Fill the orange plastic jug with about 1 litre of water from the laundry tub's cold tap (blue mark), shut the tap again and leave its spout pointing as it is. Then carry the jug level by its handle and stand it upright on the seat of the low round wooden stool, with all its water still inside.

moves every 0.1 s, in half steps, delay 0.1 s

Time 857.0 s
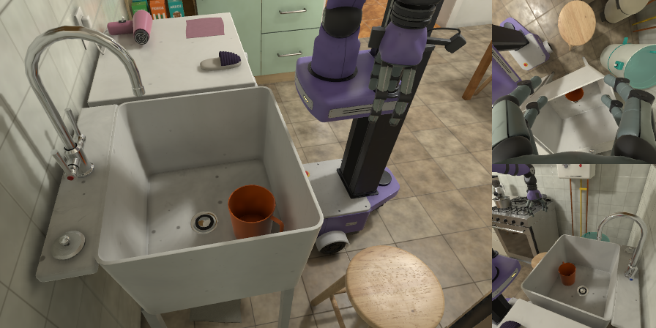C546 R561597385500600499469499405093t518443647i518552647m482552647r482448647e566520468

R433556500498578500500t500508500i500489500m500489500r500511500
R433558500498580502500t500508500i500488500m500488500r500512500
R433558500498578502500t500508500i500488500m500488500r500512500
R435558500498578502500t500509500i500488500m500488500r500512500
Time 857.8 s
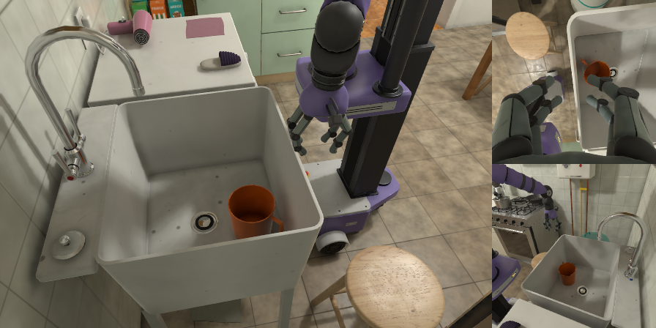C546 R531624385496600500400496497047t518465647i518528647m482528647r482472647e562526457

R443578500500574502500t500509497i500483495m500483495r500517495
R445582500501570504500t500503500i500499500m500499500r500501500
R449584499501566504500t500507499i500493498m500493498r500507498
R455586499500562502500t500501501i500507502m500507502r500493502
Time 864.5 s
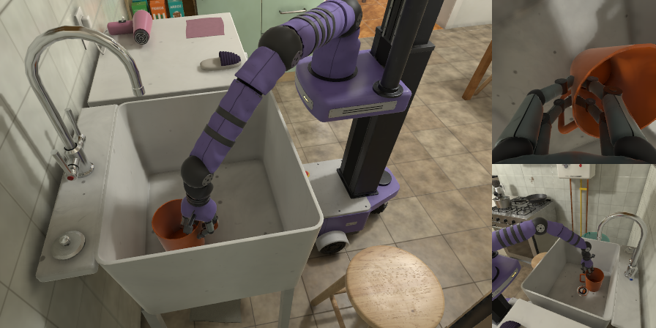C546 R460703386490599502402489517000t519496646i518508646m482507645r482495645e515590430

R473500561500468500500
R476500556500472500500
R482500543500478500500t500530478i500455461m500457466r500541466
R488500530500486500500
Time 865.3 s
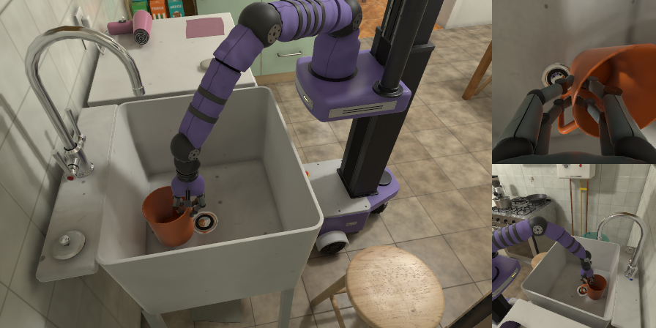C546 R452703403490599499402490486000t519496646i518508646m482507645r482494645e505582440

hold
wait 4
R500500498t499517491i500473484m500475486r500524486
Rt500501500i500499500m500499500r500501500
Rt500499500i500501500m500501500r500499500
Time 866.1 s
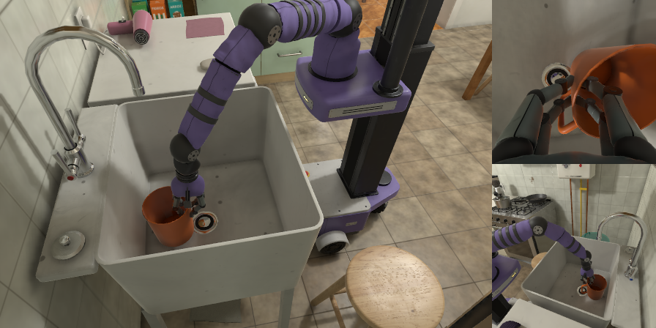C546 R452704403490599499402490485000t519496646i518508646m482507645r482494645e505583440

Rt500499500i500501500m500501500r500499500
Rt500499499i500501499m500501499r500499499
Rt500498499i500501499m500502499r500499499
Rt500490500i500508500m500509500r500491500
Rt500487500i500511500m500512500r500487500
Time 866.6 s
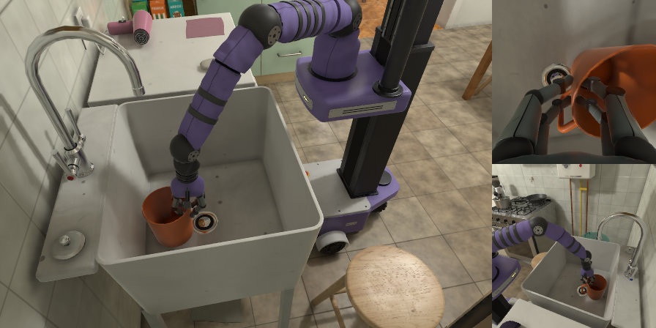C546 R452704402490599499402490485002t519493646i518511646m482510646r482491646e505583440

Ri500508501m500509501r500490501
Rt500495500i500504500m500504501
hold
hold
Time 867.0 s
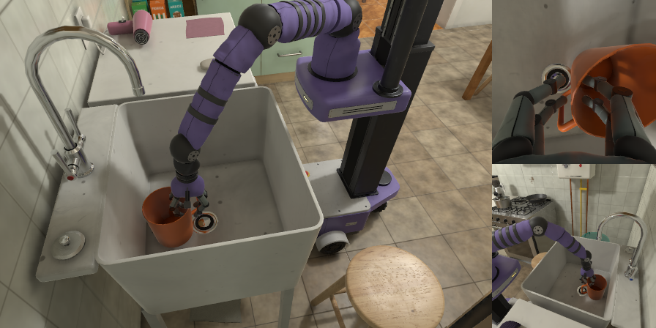C546 R452704403490599499402490485024t519480646i518520647m482520647r482480646e505583440

R502490502t500497500i500503500m500502500r500497500
R504476501
R504456501498500500500
R503436506496502501500
R492424517492508499500m500501500
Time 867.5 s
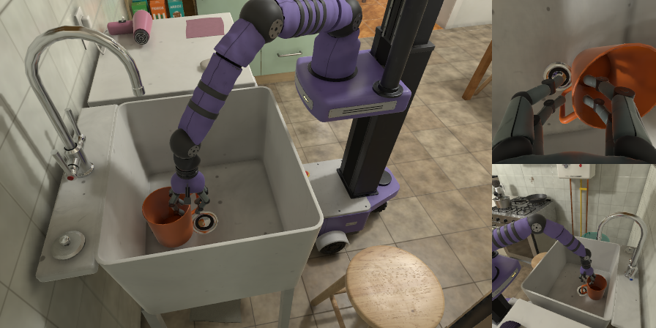C546 R453698403490599498402490485029t519477646i518523647m482522647r482477646e506578441

R477426534485516496500
R465432548479520495500
R461436552477522495500
R459440551475524498500
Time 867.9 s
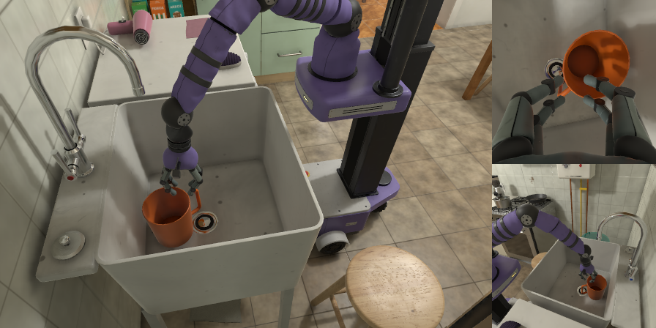C546 R448682409490599488401490497030t519477646i518523647m482523647r482477646e504563452

R459440549475524498500
R458440547476522500500
R458440541476522502500
R457440537476524502500
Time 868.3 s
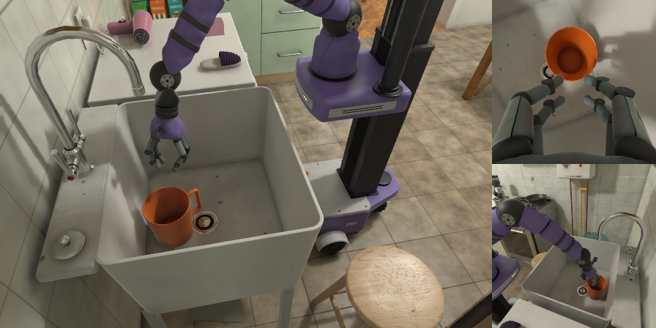C546 R439668420488595472402492517030t519477646i518523647m482523647r482477646e499553470

R456438531476524502500
R453436525478522503500
R452438519479522505500
R451438511479524507500
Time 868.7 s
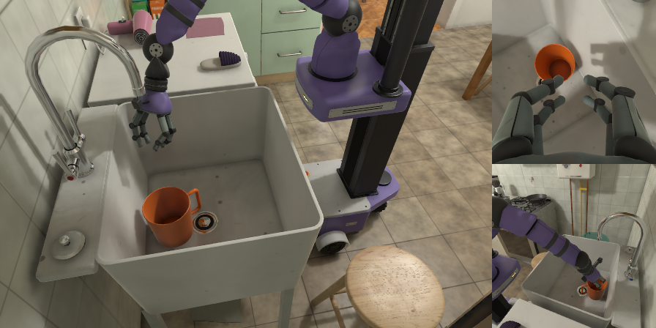C546 R428655426480589459407495535030t519477646i518523647m482523647r482477646e498547484

R451436507479524507500
R449436499481524509500
R449436496481524509500
R448436490481524511500
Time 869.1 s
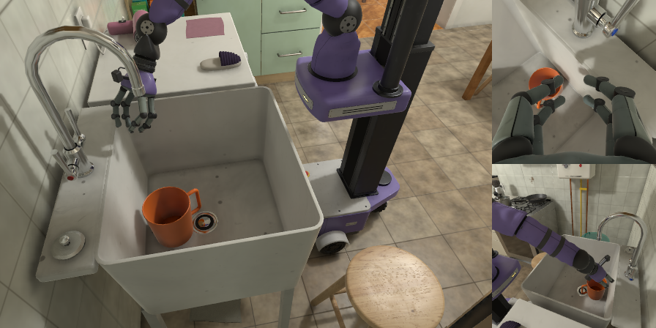C546 R417640427467580450415497553030t519477646i518523647m482523647r482477646e499544491

R447434486481524511500
R446442480483524511500
R442454474488522512500
R443478470489516510500
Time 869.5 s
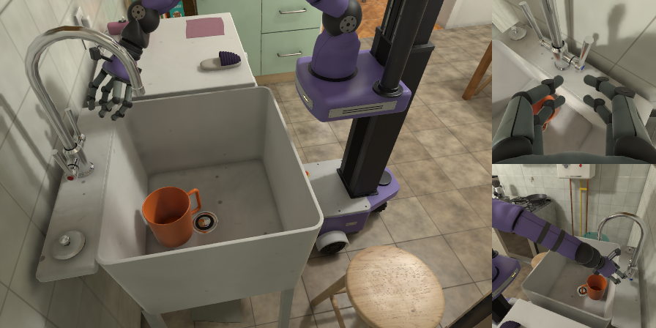C546 R404626424451570448427500568030t519477646i518523647m482523647r482477646e500543491

R448504465493510505500
R459520470496506503500t500504500i500496500m500496500r500504500
R472522476t500508498i500487496m500487496r500512496
R484514488t500501500i500498500m500498500r500502500
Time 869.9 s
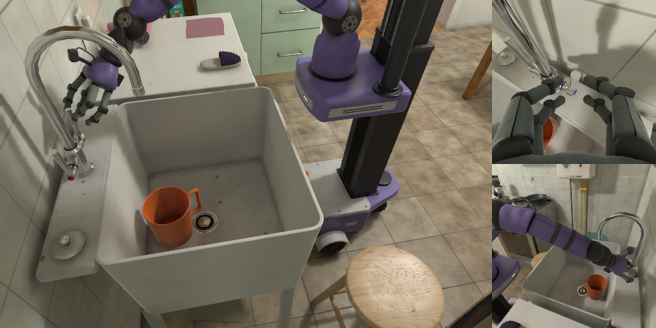C546 R393625417444565449433501574029t519478646i518522647m482522647r482478646e496551483

R495506495500500502500t500503499i500494498m500494498r500505498
Rt500512496i500483493m500483493r500517494
Rt500501500i500498500m500498500r500502500
Rt500507498i500489496m500488496r500511496
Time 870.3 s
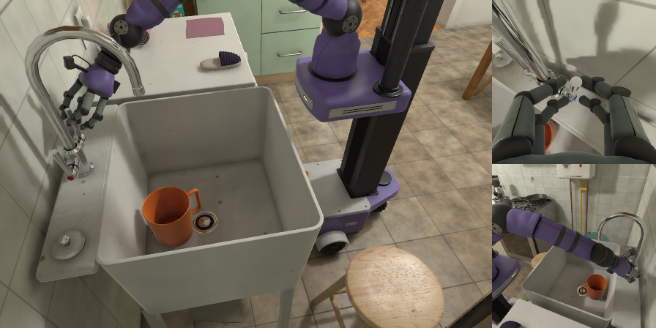C546 R391627415443564449433500574011t519485645i518512644m482512644r482487644e494553481

Rt500515493i500476487m500478488r500521488
Rt500528483i500461471m500463472r500537473
Rt500523485i500464472m500467474r500533475
R502498502t499523485i500465473m500464473r500535475
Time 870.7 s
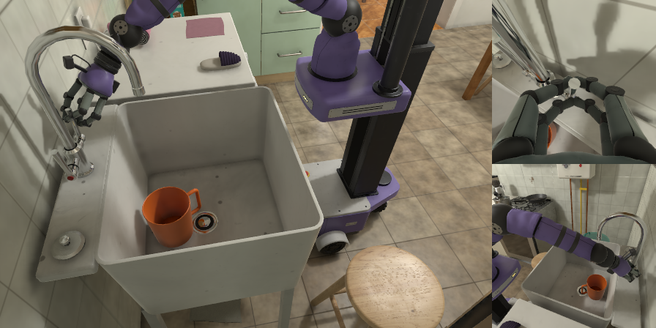C546 R390627415443564449433500574000t519494642i518504642m482504642r482495641e494554481

Rt499523486
Rt499489505i500507505m500507505r500492506
Ri500504505m500509505r500495506
Ri500503504r500496505
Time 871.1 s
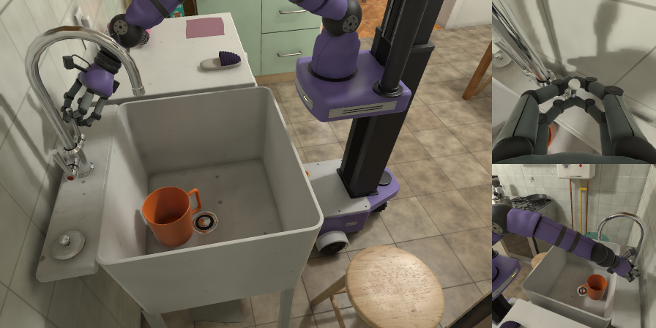C546 R390627415443565449433500574000t518491644i518505644m482507644r482495643e495554481

R506500497i500504502r500499503
R514500500r500500502
R527506504i500502500r500502501
R525506504t500511496i500481491m500484493r500514493
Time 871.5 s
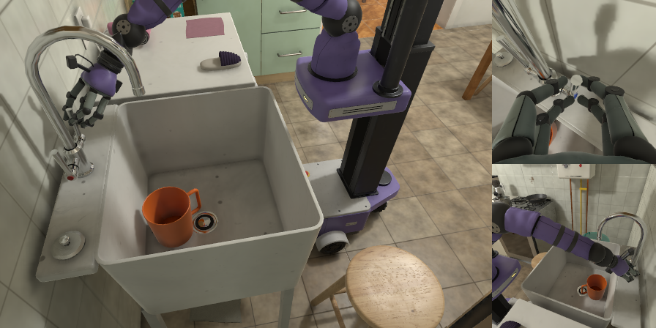C546 R392627416443564449433500574014t518483646i518513648m482513647r482493646e495552482

R514504500t500524488i500459475m500466480r500530479
Rt500532480i500445457m500456465r500540464
R502498498500500500500t500526483i500448458m500459467r500538466
Ri500448458r500537467
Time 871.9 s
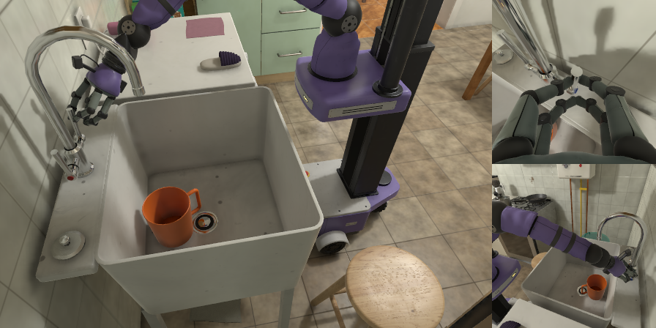C546 R394628417443564449434500575005t518492643i518513648m482507644r482498643e496551484

Ri500449459m500461468r500536468
Rr500535468
Rm500462468
R510500497
R530508496500498500500m500461469r500536469
R549520493500496500500t501524485
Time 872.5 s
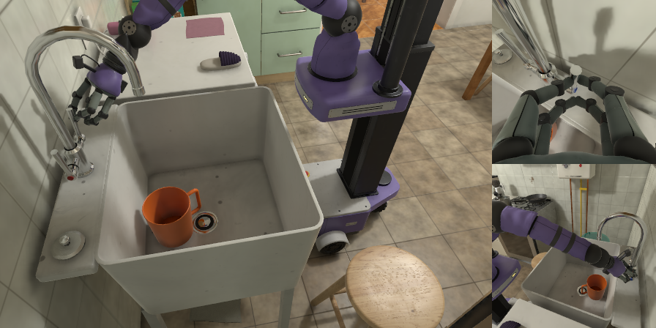C546 R395629418442564450434499575000t518496641i518509647m482507643r482498643e496550485

R556538483t501515491i500455463m500461470
R541552502t501516490i500456463m500460469r500537469
R526548508t500488508i500498501m500503503r500495504
R512528502t500491507m500501503r500497504
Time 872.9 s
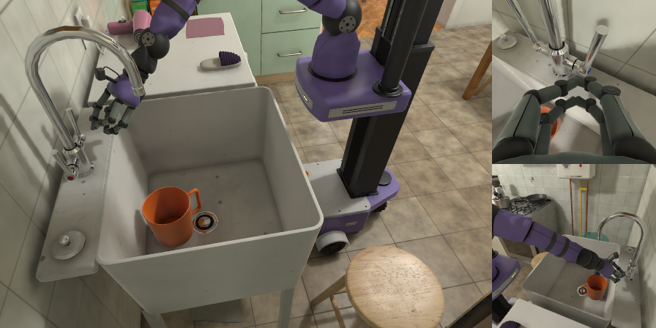C546 R405637417443564449433499574000t518499639i518505646m482507644r482498643e495549492

Rr500498503
Rt500499503i500498499m500496501
Rt500503501m500495500
Rt500504500
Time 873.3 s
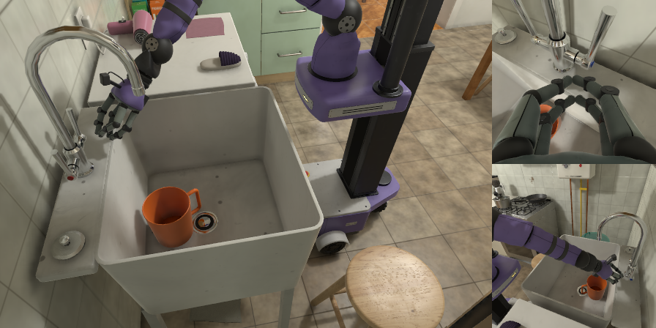C546 R406640418443564449433499574000t518491647i518505648m482508647r482494647e493551494

Rt500506497i500490495m500490495r500510496
Rt500513493i500479488m500479489r500521489
Rt500505497i500489495m500489495r500511495
Rt500502499i500494497m500494497r500506497
Ri500495498r500505498
Rt500502499m500495498
hold
hold
hold
Rm500495497r500505497
hold
Rt500502499
Ri500495498
Rm500495498
Rr500504498
hold
Ri500496498
hold
Rm500496498
hold
hold
Rt500502499
hold
Rr500504498
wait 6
Rr500503499
hold
hold
hold
Rm500497498
hold
hold
Rr500503498
hold
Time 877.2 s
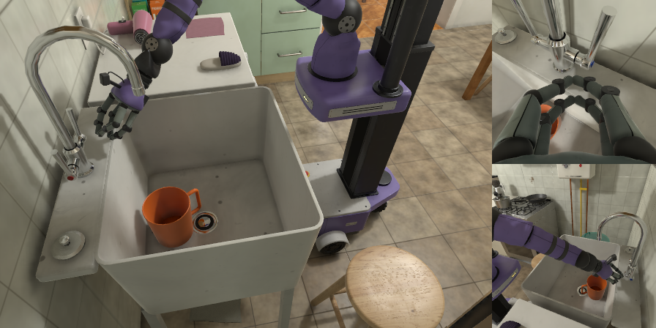C546 R406640418443564449433500574000t518492646i518505647m482507646r482494646e493551494

Rm500496499
hold
hold
hold
Rt500501499
hold
hold
Rt500502499
hold
hold
hold
hold
hold
hold
hold
hold
hold
Rr500504499
hold
hold
hold
hold
hold
hold
hold
Ri500496498
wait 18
Rr500503498
hold
hold
hold
hold
hold
Ri500497498
hold
hold
hold
Rt500497501i500502501m500503501r500496501
Rt500500501m500501501r500498501
Ri500501501r500499501
Rt500502500m500499500
Rt500503500i500499500m500498500r500502500
Rt500504498i500491496m500493497r500506497
Rt500518490i500472483m500474484r500525484
Rt500524485i500464475m500466476r500533477
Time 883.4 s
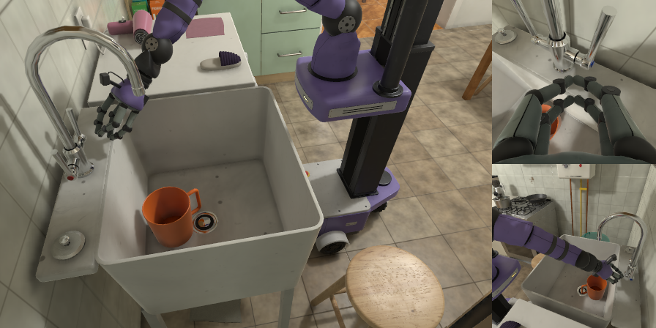C546 R406640418443564449433500574000t518493646i518504646m482505646r482494645e493551494

Rt500517491i500474484m500476485r500524486
Rt500509495i500484491m500486492r500513493
R500496500t500501498i500495497m500496498r500503498
R498488502t500499500i500499499m500500499r500499500
R490474501t500500499
R475458498
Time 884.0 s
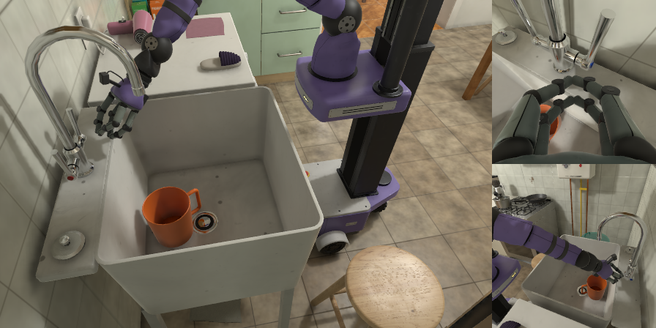C546 R406638418443564449433500574000t518492645i518504646m482506645r482493645e494551494

R461452494t500501499
R448458492
R446470492r500502500
R454484491
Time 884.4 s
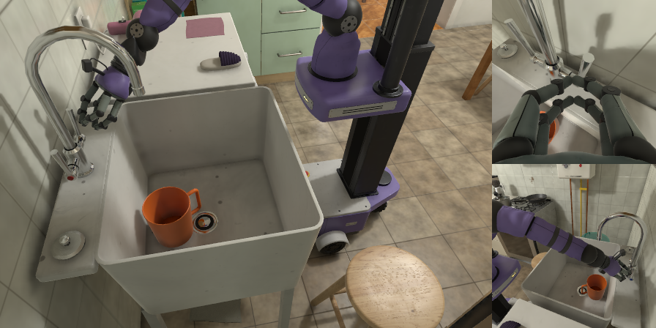C546 R397629417443564449433500574000t518491645i518504645m482506645r482493645e496550486

R452486493498502502500m500498500r500502499
R452486489t500506498i500508504
R455484484r500503499
R461482480i500515509m500497499
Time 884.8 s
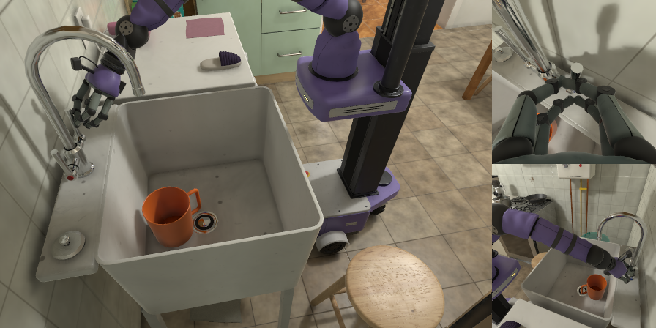C546 R393630417444565448432500573000t518481648i518489636m482507645r482493645e494553484

R495506497500500500500
hold
hold
R491506497
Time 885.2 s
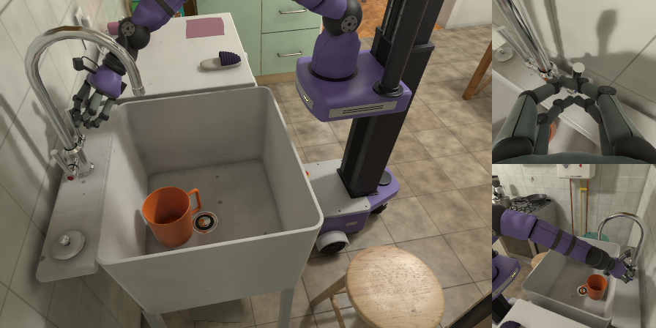C546 R394629417444564447431500573000t518482648i518492637m482506645r482493645e494552486

R488506500m500497499
R490506501
R492506503r500503499
R492506503502502498500i500512508
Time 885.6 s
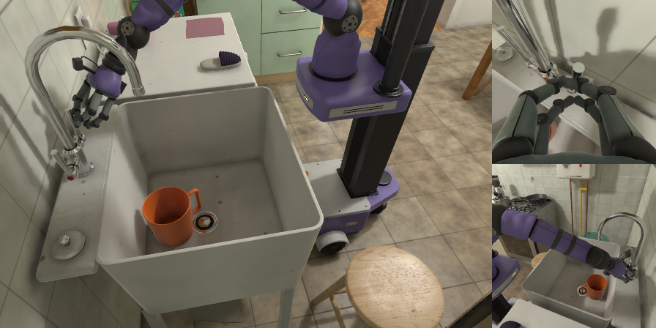C546 R394629417444564447431500573000t518483648i518492637m482506645r482493646e494552485

R494504503
R498502502
R498502502t500508497
R498502502m500496499
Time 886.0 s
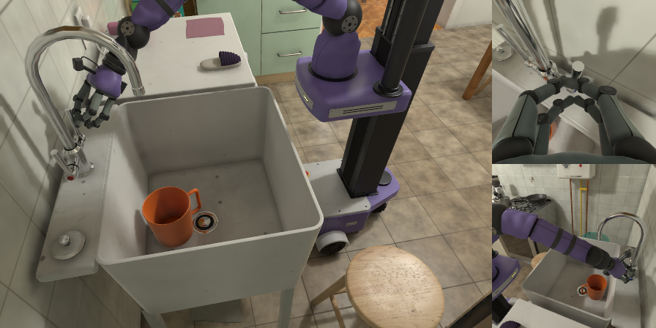C546 R394630417444565448432500573000t518484648i518493639m482506645r482493646e495552485

R500502502
R502502502i500510506r500504499
R503500504m500497499
R507496509502500498500t500504498i500512506m500500499r500501500
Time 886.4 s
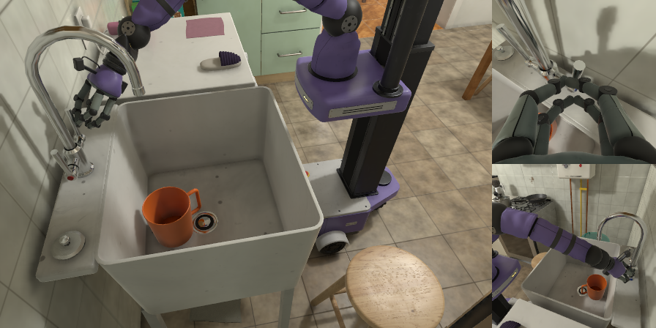C546 R395630417444565448432500573000t518485647i518495640m482506646r482493646e495551485

R515490516503500495500t500499498i500519506m500506500r500495500
R513482516503502495500t500490500i500526506m500514501r500487501
R506474513503502495500t500486500i500527503m500517501r500484500
R502474500505502493500t500490501i500516501m500513501
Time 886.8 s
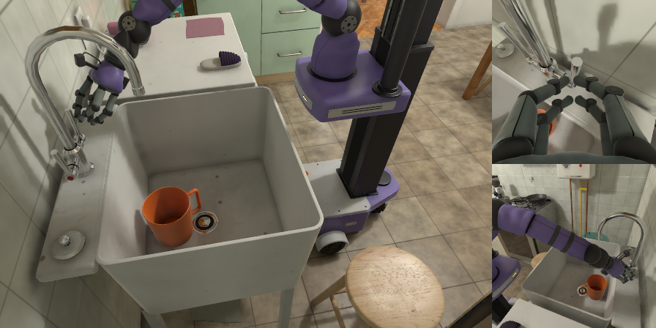C546 R396628421445567450432500574011t518484646i518511646m482511646r482489646e497548485

R499474490507500493500t500496500i500506500r500493500
R498472488505500493500t500501500m500502500
R497474492505500495500i500498500
R491480495505502495500
